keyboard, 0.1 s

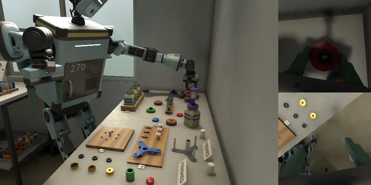R -305 228 650, 0 100 1, -60 1 -80, 80. L 416 438 1582, 19 94 28, 85 -1 -53, 56. Base. Camera 494, 0 28 96, 100 0 0

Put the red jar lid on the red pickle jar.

L> a11 r18 s5 x9
